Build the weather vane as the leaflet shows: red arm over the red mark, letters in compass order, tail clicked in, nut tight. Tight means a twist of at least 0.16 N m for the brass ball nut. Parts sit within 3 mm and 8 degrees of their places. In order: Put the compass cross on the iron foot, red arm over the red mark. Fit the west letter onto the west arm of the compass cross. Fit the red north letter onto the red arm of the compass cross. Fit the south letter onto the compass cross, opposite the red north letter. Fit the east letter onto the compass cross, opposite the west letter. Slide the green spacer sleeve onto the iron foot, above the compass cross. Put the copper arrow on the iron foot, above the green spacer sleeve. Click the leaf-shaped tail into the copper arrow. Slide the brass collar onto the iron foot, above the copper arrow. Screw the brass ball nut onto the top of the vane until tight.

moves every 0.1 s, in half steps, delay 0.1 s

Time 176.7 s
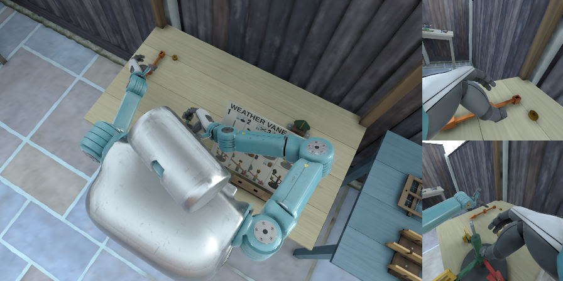C569 R476771369429570501500498600046t515516625i524577626m506577625e576719320 L428797454544564563582500443060t515489624i524414626m506415625e405770340

L496524499500488502500
hold
L500500500
hold
hold
L498516500t500495500i500504500m500505500
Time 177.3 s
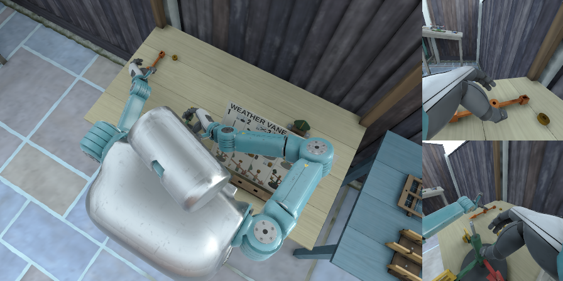C569 R476771369429570501500498600046t515516625i524577626m506577625e576719320 L427801454539564566586501449062t515491624i524415626m506415625e411772339

L498530500500502498500
L498534500i500504500m500505500
L500528500t500496500i500505500m500505500
L500524500t500496500i500505500m500505500
L500522500t500496500i500505500m500505500
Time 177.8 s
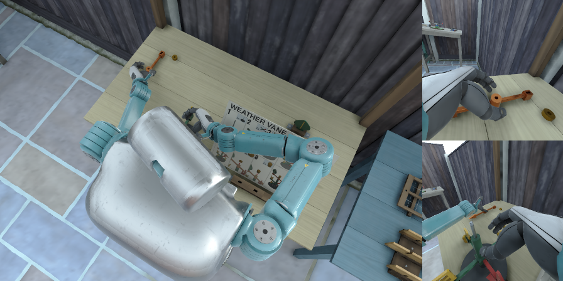C569 R476771369429570501500498600046t515516625i524577626m506577625e576719320 L426808454540564566586500448051t515486624i524420626m506421626e412772339

L500514500t500496500i500506500m501505500
Lt500496500i500506500m501505500
Lt500496500i500506500m500505500
Lt500496500i500506500m500506500
Lt500496500i500506500m500506500
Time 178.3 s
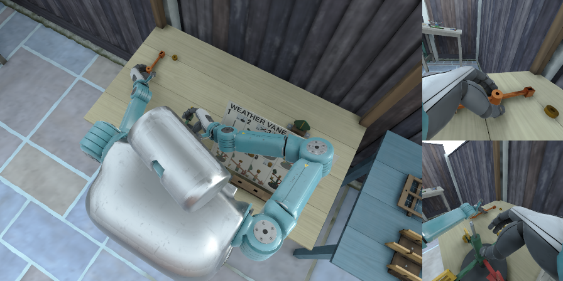C569 R476771369429570501500498600046t515516625i524577626m506577625e576719320 L426811454540564566586500448037t515480624i524429626m507429626e413772339

Lt500495500i500506500m500506500
Lt500495500i500506500m500506500
Lt500495500i500506500m500506500
Lt500495500i500507500m500500499
Lt500495499i500503499m500503499
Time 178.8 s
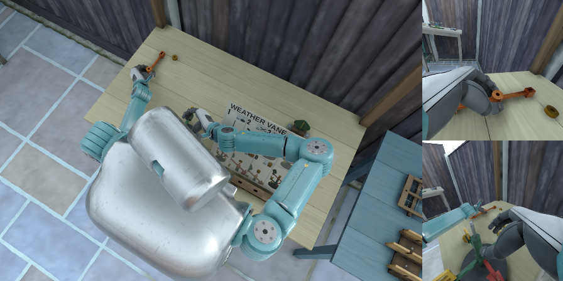C569 R476771369429570501500498600046t515516625i524577626m506577625e576719320 L426811454540564566586500449022t515474625i524437626m507437626e413772339

Lt501485496i499507497m499507497
Lt502476492i498512495m499512495
Lt502474491i497514495m499512495
R506490501500502500500e504484501 L500492500t503474491i497515495m499513495
R517472504 L500478500
